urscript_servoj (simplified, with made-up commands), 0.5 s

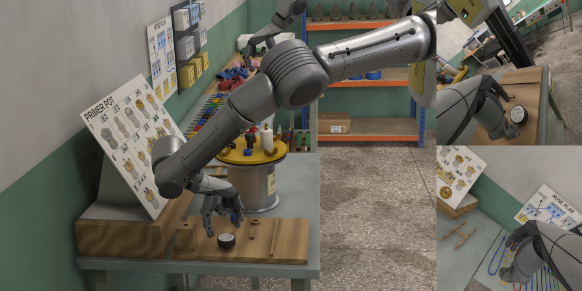R joints 71 95 -71 114 -105 52 -136, 562 -371 302, 0 0 -100, 100 1 0, 44, tips 14 20 134, 26 81 135, 7 81 136, -11 44 71. L joints 76 51 -121 55 -26 78 33, 588 324 69, -3 -2 -100, 75 66 -4, 36, tips 13 -15 135, 16 -87 136, 7 -47 80, -11 -43 71. Torso joints 811. Base. Camera 365 1463 687, 18 -92 -34, -98 -17 -6
right: servoj([1.2334, 1.6605, -1.2372, 1.9882, -1.8282, 0.9100, -2.3740])
right: rq_move(146)
right: set_thumb([0.014, 0.020, 0.134])
right: set_index([0.026, 0.081, 0.135])
right: set_middle([0.007, 0.081, 0.136])
right: set_ring([-0.011, 0.044, 0.071])
left: servoj([1.3252, 0.8923, -2.1163, 0.9664, -0.4596, 1.3638, 0.5784])
left: rq_move(167)
left: set_thumb([0.013, -0.015, 0.135])
left: set_index([0.016, -0.087, 0.136])
left: set_middle([0.007, -0.047, 0.080])
left: set_ring([-0.011, -0.043, 0.071])
set_torso([0.811])
set_base([0.000, 0.000, 0.0000])

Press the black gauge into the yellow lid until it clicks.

right: rq_move(145)
right: set_thumb([0.014, 0.021, 0.134])
left: servoj([1.3202, 0.8912, -2.1167, 0.9635, -0.4632, 1.3566, 0.5756])
left: rq_move(168)
left: set_thumb([0.012, -0.015, 0.134])
left: set_middle([0.007, -0.048, 0.079])
left: set_ring([-0.011, -0.044, 0.071])
set_base([0.000, 0.000, -0.0002])
